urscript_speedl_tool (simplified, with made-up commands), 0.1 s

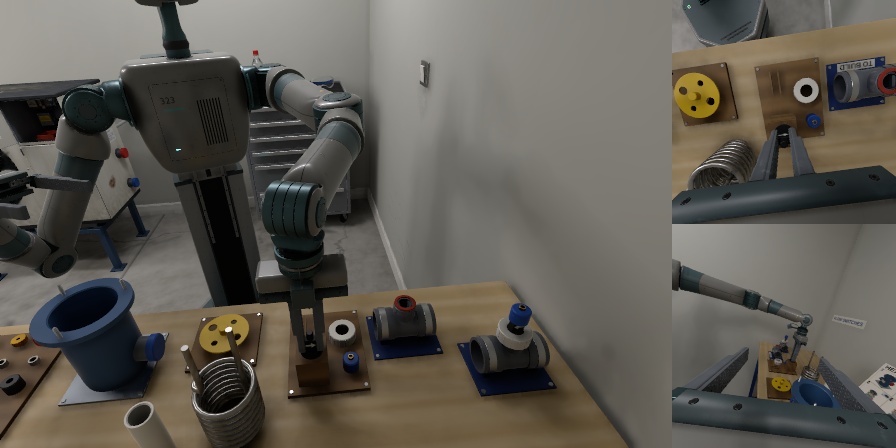R -535 276 572, 99 7 -14, -13 -14 -98, 128. L -65 478 393, 0 100 0, 100 0 9, 19. Base. Camera 568, -2 53 85, 100 5 0

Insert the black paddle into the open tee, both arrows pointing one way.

right: speedl(in_tool([0.000, 0.000, 0.000, 0.00, 0.00, 0.00]), a=5)
right: rq_move(0)
left: speedl(in_tool([-0.002, 0.000, -0.020, 0.00, 0.01, -0.17]), a=5)
left: rq_move(255)
set_base([0.000, 0.000, 0.00])
